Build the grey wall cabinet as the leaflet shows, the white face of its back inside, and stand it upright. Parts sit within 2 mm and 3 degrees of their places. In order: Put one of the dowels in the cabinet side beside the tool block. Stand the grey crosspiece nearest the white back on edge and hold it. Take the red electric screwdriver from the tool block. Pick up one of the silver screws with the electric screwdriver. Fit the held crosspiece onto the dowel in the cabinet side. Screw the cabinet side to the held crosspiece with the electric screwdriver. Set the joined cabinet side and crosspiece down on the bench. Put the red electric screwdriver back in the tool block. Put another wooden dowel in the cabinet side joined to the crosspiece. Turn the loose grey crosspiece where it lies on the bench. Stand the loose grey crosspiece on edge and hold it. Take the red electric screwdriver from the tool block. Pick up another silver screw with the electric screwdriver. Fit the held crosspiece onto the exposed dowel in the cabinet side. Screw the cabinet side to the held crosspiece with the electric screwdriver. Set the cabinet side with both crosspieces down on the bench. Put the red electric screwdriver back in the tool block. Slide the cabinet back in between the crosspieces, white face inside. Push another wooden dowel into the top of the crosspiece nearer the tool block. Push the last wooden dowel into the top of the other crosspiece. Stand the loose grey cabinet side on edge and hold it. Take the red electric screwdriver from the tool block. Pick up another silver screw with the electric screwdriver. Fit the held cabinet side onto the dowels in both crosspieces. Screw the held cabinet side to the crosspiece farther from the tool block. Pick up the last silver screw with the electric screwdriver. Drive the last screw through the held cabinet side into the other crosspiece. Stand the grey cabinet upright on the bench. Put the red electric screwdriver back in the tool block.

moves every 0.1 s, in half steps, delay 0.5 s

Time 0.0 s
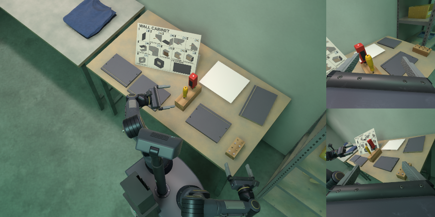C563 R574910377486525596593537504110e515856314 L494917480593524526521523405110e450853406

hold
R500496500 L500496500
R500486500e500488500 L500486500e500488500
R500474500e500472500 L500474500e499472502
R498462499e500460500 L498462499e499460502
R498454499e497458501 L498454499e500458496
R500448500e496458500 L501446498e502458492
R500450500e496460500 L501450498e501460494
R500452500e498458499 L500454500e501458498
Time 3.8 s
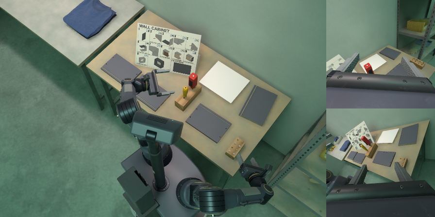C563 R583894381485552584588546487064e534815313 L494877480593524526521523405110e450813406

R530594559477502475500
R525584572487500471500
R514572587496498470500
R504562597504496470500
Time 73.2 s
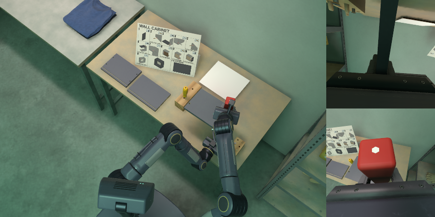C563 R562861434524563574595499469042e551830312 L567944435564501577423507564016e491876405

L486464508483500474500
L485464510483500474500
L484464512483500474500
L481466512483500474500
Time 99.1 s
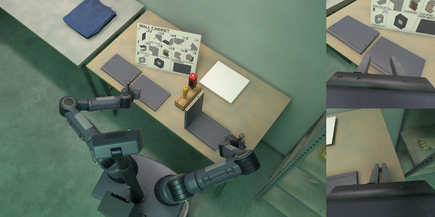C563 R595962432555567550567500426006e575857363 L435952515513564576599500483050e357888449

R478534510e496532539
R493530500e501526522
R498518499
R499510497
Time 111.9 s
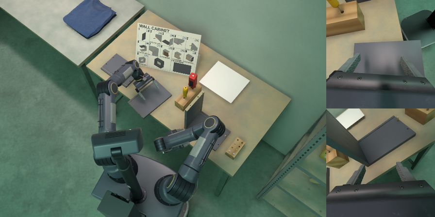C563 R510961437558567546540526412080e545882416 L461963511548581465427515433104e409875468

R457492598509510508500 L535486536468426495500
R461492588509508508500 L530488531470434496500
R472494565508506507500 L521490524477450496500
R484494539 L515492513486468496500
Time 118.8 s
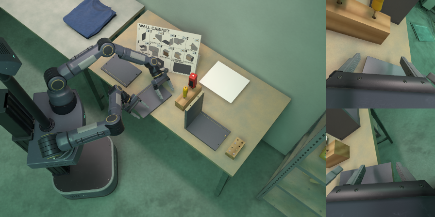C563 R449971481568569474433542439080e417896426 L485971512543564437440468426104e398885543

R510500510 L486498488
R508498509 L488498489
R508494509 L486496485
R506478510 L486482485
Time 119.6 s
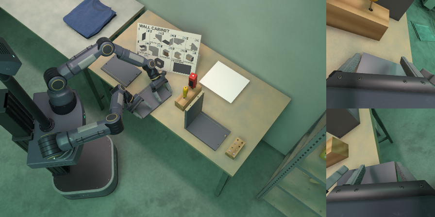C563 R452975483567570473433541438082e416899429 L482974511545565438441469425105e397884544

R487432530 L468438503
R483438534 L464442507
R482442536 L461448512
R478446538 L457454514
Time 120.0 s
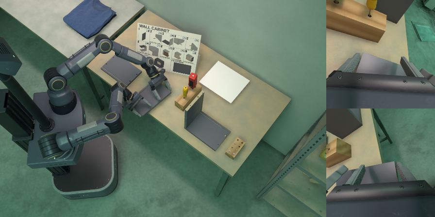C563 R451968484566570472432540438082e416895429 L481968512546565439441471425106e395878546

R477452540504498493500 L456460516493504505500
R477460540500498488500 L457466514487504499500
R476466542494498483500 L456470516482504492500
R476472542486498476500 L455478518476504486500
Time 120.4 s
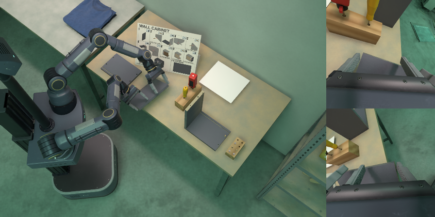C563 R447956489566570472432539438082e414888432 L477955516546565439441471425106e389867547

R476478542481498473500 L455480518471504483500
R476482542479496472500 L455486518467506481500
R476486542482496471500 L456488516469506482500
R476492537484496472500 L457492514471506483500
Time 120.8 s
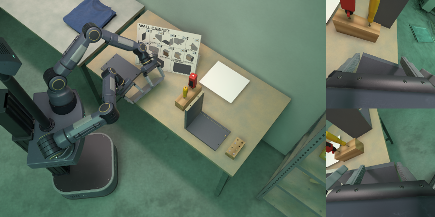C563 R440947496567568471433539437082e410884439 L471946523547563438441470425106e382860551

R479496536485496475500e434516559 L458494513472506484500
R481498533487496479500e432514558 L461498512476506486500
R484500532490496481500e440520544 L464500507478506490500
R490502525495496485500e452520535 L470500499481506493500
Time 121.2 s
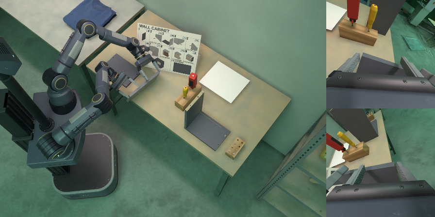C563 R433942504576552461439537430082e400885454 L463942531555544429436468430106e372865562

R497502517500494488500e470510520 L477500491486508496500
R504502509504494493500 L483500486
hold
hold
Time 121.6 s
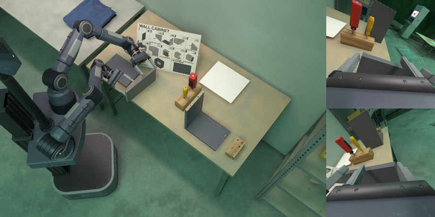C563 R427941510583533454444534424082e386888467 L457941538560524424431468435106e365874570

hold
R504502505 L488500484
R503502502e498490499 L492500486
R499502497e496486502 L497500489
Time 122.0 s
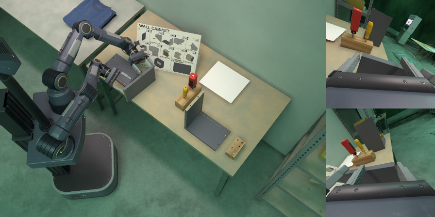C563 R424941513584524452447533422082e378891472 L454941541562514422429468437106e363878573

R493500492e499484502 L503500495
R488498489e501482498 L506498501
R486492485e498476499 L511492509
R484480484e494466499 L512478511
R486462485500498500500e490452497 L509462508502502501500
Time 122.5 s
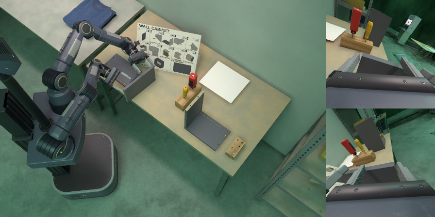C563 R424941513585524453447533422081e378890472 L455941541561514422429468438106e363879572

R497450477496490502500e492426486 L502454501508508498500
R508444466493478508500e501398466 L495456493520518493460
R525446450489464515500e524384435 L487470483533530491460
R536448438485452519500 L480478475541540489460
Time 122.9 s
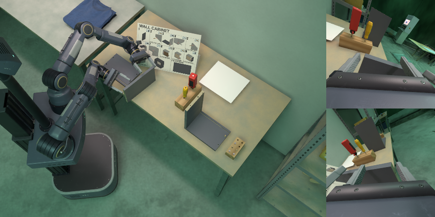C563 R423941511586525455449536422080e378886471 L456940542559514420427466440104e365880572

R543450430482446522500 L477488473546544488500
R537452432481444524500 L476498474547544486460
R536450431482444522500 L476504477547544486464
R533452431482444522500 L475510479546544488500
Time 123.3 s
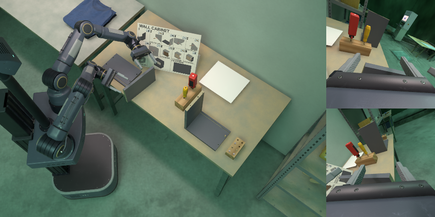C563 R422932507589526462455532417080e377869467 L457932543554519418423471443104e366874570

R533452431482444522500 L475512479548544489500
R531452430482444522500 L476512481549544487500
R527456433484446520500 L478512482547544486500
R523458440485450519500 L480512484546544488500e508462466
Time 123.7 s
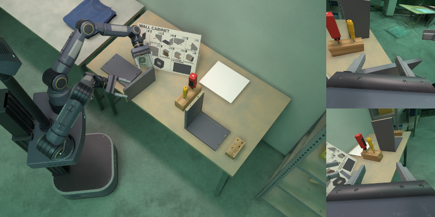C563 R431921493593537494488516402080e386844442 L453930538530543415407495465071e371866563

R517466454489460515500 L480510486548544489500
R511476474494474510500 L482510487549544487500
R504488489497488505500 L482510487547546486500
L484508488546544488500
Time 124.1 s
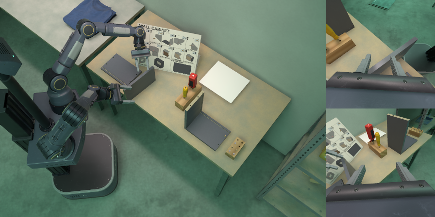C563 R439911478581553525527504404080e385828405 L448933534509570429401511498050e375857555

L484506488546542488500
L486504488541538489500
L492502491530528492500
L494500494519518495500
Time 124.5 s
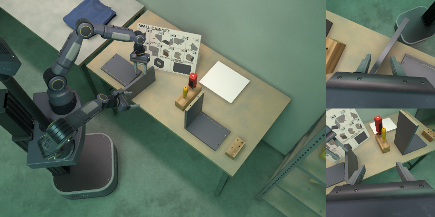C563 R443904468565564541553500415080e375822386 L444936531498590457408514536050e376847547

L497498498511508497500
R498498499
L497500498500500500500
L497500498
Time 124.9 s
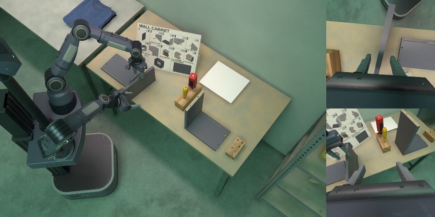C563 R443903468564565542555500416080e375822386 L442937528498600490425505566050e375839537

hold
L498504499
L498512499
L497528498
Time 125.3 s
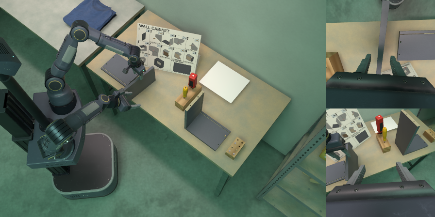C563 R443903468564565542555500416080e375822386 L441937528500600500431500572050e375837534

L497542498
L497556498
L498560499500502500500
L498560499
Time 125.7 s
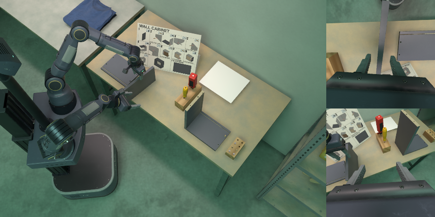C563 R443903468564565542555500416080e375822386 L441938528500600500431500572050e375837534

L498554496
L498540496e518526506
L498524499
L498510499
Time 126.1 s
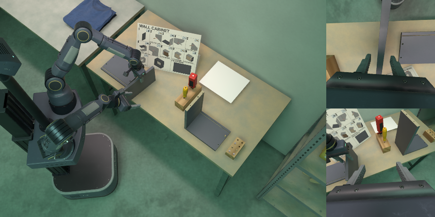C563 R443903468564565542555500416080e375822386 L441947527500600500431500573050e379840534

hold
hold
L498498499500500500460
L498498499500500500460
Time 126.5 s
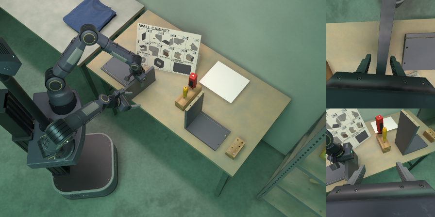C563 R443903468564565542555500416080e375822386 L441959527500600500432500573050e384846535

L498498499500500500460
hold
hold
L498498499500500500460
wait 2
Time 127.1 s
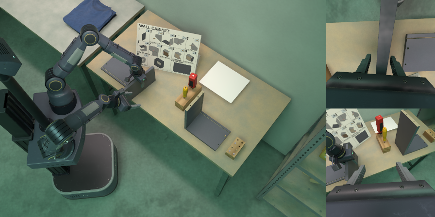C563 R443903468564565542555500416080e375822386 L441960527500600500432500573050e385847536

hold
hold
hold
hold
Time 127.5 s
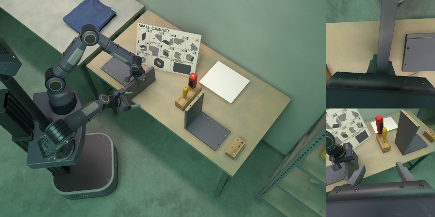C563 R443903468564565542555500416080e375822386 L441960527500600500432500573016e385847536

R500502488500506500500 L498490499
R505506475500518500490 L498480499
R510514455501534498500 L497462498
R514520436500550500500 L489450503
R517524422500560500500 L469448514
R520526414498566499500 L444454525
R518528413498568499500 L421462537
R515526414498566499500 L407470545
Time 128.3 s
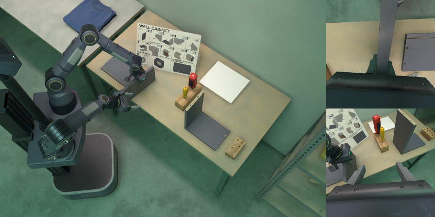C563 R444904466566565538549500413080e375822386 L441959527499600500432500573016e384847536

R513526413498566499500 L397474549
R512528412500568500500 L398472548
R511528414500568500500 L402472545
R509526417500566500500 L414476540
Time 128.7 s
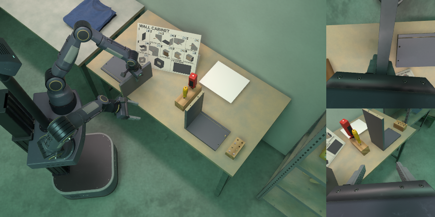C563 R448909450576564508509501400080e377823390 L434949530500600500432500573016e375839537

R509526417500566500500 L434482531
R506524425500560500500 L458488520
R504518445498544499500 L482492508
R502512464498528499500
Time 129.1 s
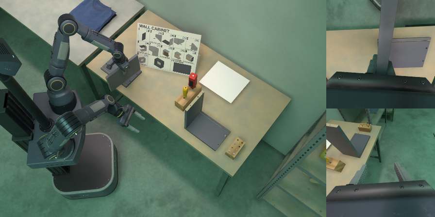C563 R452916431570564470460500408070e383826397 L413944541500600499432500573016e358830539

R499504481500514500500
hold
hold
hold
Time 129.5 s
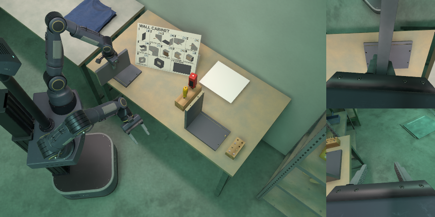C563 R454921414548565441422501437070e391832401 L399941548500600499432500573016e346825538

B501500501
B505501507
B514504520
B524508535
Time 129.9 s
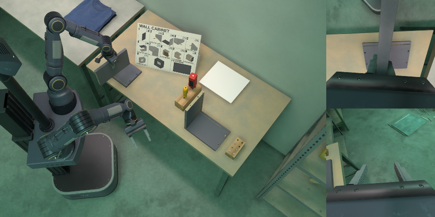C563 R454923410540564434414500449070e394834402 L399940548499600499432500573016e345825538

B534511548
B541513558
B547515567
B549517572
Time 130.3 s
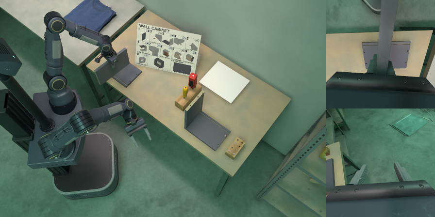C563 R456923412541564435415500447070e395834403 L398940550500600500431500572016e346825539

B550518573
R496498500 B549517572
B545515567
B538513557
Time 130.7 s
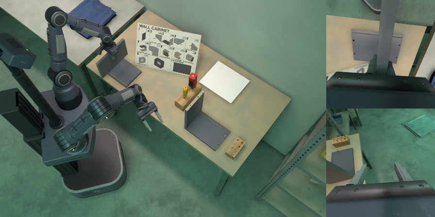C563 R475923441550564442424500435070e413834420 L396940568500600500421500561016e346825548

B532511546
B524508534
B514504520
hold
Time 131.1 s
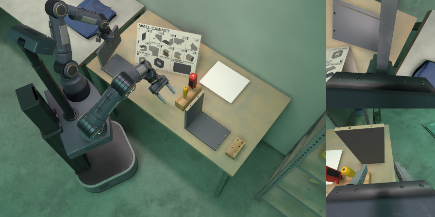C563 R493923486562564454440500420070e437834451 L388941593500600499409500542016e343825561

hold
hold
hold
hold
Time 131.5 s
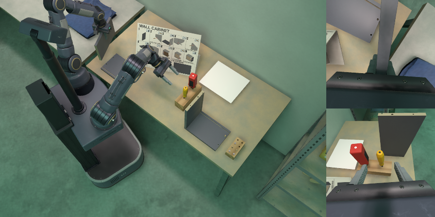C563 R498923514567564462451500413070e448834475 L381941606500600499405500530016e340825570

hold
hold
R506508501
R517520510
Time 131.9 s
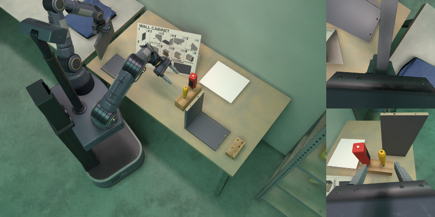C563 R498923514567564463452500413070e449834477 L381940606500600499404500530016e339825571

R533540519
R546556529
R554566534
R556566535
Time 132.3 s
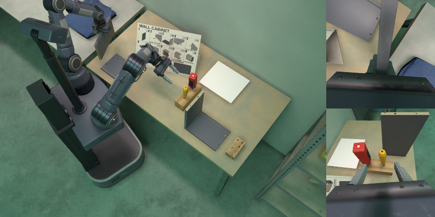C563 R498923514567564463452500413070e449834477 L381940606500600499404500530016e340825571

R542552527
R528532516
R512512507
hold
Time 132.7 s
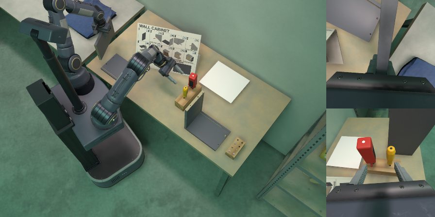C563 R506933520567564463451500413070e453841483 L381940606500600499404500530016e340825571

hold
hold
R503500495
R509504492
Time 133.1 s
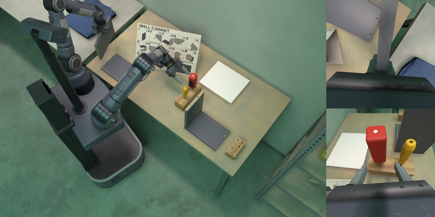C563 R515943525567564462451500413070e458852491 L381940606500600499404500530016e340825571

R520508486
R530512480
R536516477
R540516475
R541516473502498501500
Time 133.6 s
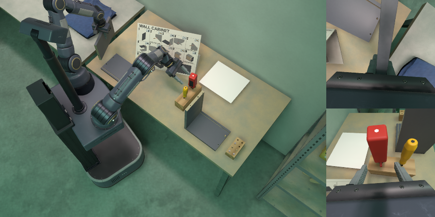C563 R515943525567564463452500413070e458853491 L381940606500600499404500530016e340825571

R536514477
R526510483
R515506490
R506502494
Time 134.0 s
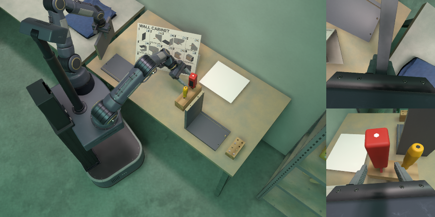C563 R521946522567564463451500413070e461855490 L381940606500600499404500530016e340825571

hold
hold
R499498497500500500460
R499498497500500500460
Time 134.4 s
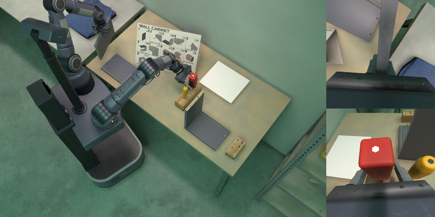C563 R529949517567565464452500412070e464858487 L381940606500600499404500530016e340825571

R499498497500500500460
hold
R498498499500500500460
R498500499500500500460
R498500499500500500490
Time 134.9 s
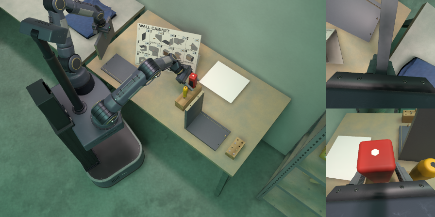C563 R530950517567565464452500412070e465858487 L381940606500600499404500530016e340825571

R499500497500500500490
R499500497500500500490
hold
hold
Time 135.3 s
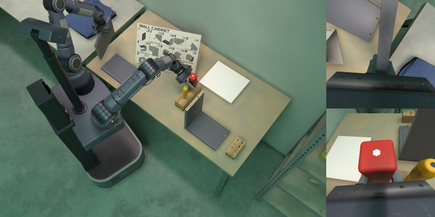C563 R530950517567565464452500412042e465858487 L381940606500600499404500530016e340825571

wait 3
R499490497
R499480497
R498460499
R498442499
R499428497
R505426496
R518424492
R539422485500498500500
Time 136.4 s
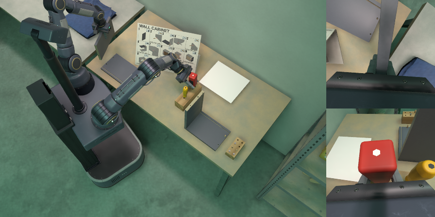C563 R530948517567565463452500412042e464857486 L381940606500600499404500530016e340825571

R561420478500496500500
R574420471501494498500
R577428464503492499500
R575438454500492500500
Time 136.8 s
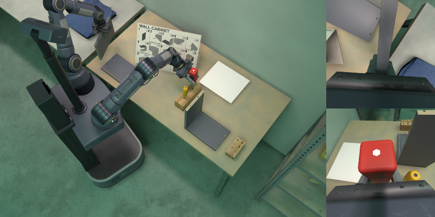C563 R530933517567565464452500412042e462850482 L381940606500600499404500530016e340825571

R565456440500492500500
R556472428501492498500
R545492410501492498500
R537508401500492500500
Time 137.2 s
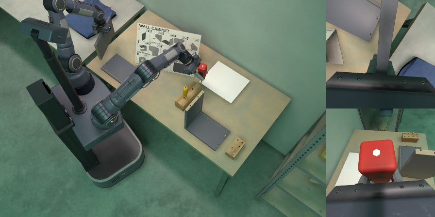C563 R544916512568565466455500411042e462845475 L381940606500600499404500530016e340825571

R532516389500492500500
R529522385502492501500
R527524389502490501500
R526524391500490500500
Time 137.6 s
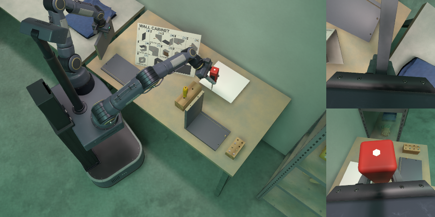C563 R558909498570565470461500408042e465843465 L381940606500600499404500530016e340825571

R525524390500492500500
R526522388500492500500
R527524386500490500500
R528522387500490500500
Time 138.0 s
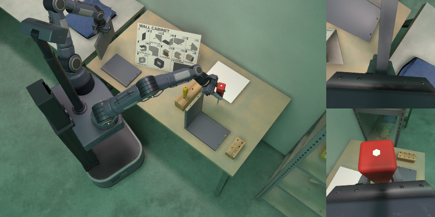C563 R566913475571565475467500406042e465841451 L381940606500600499404500530016e340825571

R527522389501492498500
R526524391501492498500
R523526396500492500500
R522528406500492500500
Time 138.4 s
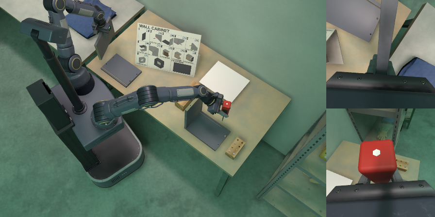C563 R572919451573566480473500404042e466841439 L381940606500600499404500530016e340825571

R515532439
R506538469500498500500
R500530493
R497518498
